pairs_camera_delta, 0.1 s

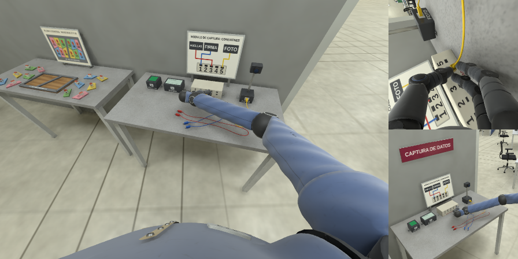R 113 -261 1104, 67 -17 72, -54 55 64, 0, tips 0 -11 177, 15 14 179, -15 6 177. Base. Camera 740, 0 -64 -77

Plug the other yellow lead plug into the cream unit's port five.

position x=+0 y=+0 z=+0 rotation rx=+0.0 ry=+0.0 rz=-0.1 thumb thumb_x=+0 thumb_y=+3 thumb_z=-1 index index_x=+0 index_y=-5 index_z=-2 middle middle_x=+0 middle_y=+1 middle_z=+0
